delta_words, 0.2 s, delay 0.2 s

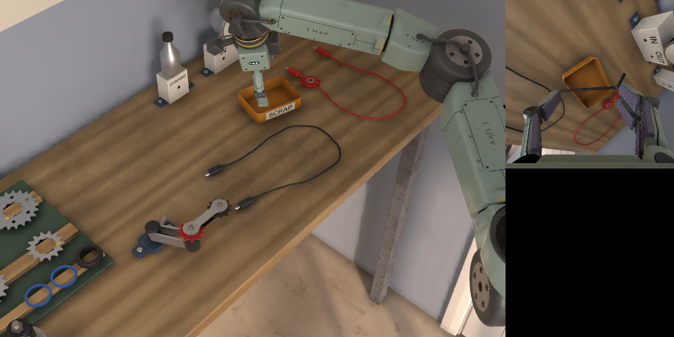R 17 850 1053, 14 94 32, -2 -32 95, 93. Camera 940, 0 72 69, 100 0 0

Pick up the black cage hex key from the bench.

R right 39 down 18 away 41 tipnear 7 ccw 24 tipright 24 close 10
